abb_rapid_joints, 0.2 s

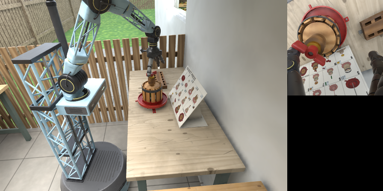R joints 6 25 51 111 -24 54 -14, 536 332 274, 0 0 -100, 33 94 1, 152, tips 0 -93 176, 30 124 157, 0 90 178, -30 122 159. Torso joints 508. Base. Camera 641 -891 829, -14 83 -54, 99 12 -6
MoveAbsJ [5.8,25.4,50.5,111.3,-24.0,54.1,-14.3], vmax, fine, tool0;
g_MoveTo 152.3;
Set_thumb [0.0,-92.6,176.0];
Set_index [30.3,124.5,157.2];
Set_middle [0.0,90.3,178.0];
Set_ring [-30.3,122.1,159.4];
Set_torso [508.0];
Set_base [0.0,0.0,0.0];

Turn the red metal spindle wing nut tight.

MoveAbsJ [2.7,26.0,50.9,110.8,-24.4,54.7,-10.6], vmax, fine, tool0;
Set_thumb [0.0,-93.5,174.8];
Set_index [30.3,124.6,157.3];
Set_middle [0.0,90.4,177.9];
Set_ring [-30.3,125.7,155.8];
Set_base [0.0,-0.1,0.0];
